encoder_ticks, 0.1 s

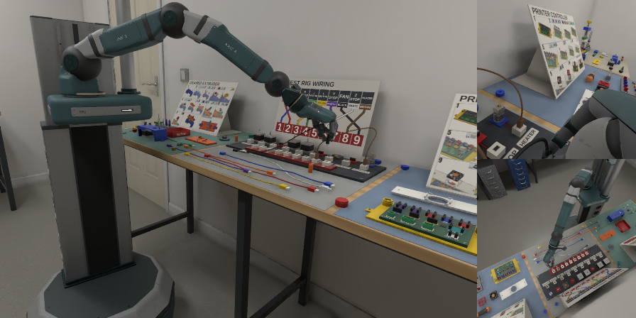R joints -47 62 63 4 40, 577 610 116, -7 50 -86, 96 28 9, 0, tips 12 37 125, 16 57 126, 7 44 65. Torso joints 641. Base. Camera 1161 -153 297, -78 56 -27, 57 82 3
1509,2752,2767,2098,2503,0,12,37,125,16,57,126,7,44,65,641,0,0,2048

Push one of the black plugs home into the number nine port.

1509,2786,2736,2104,2575,0,15,46,123,17,47,123,6,44,66,641,0,0,2048
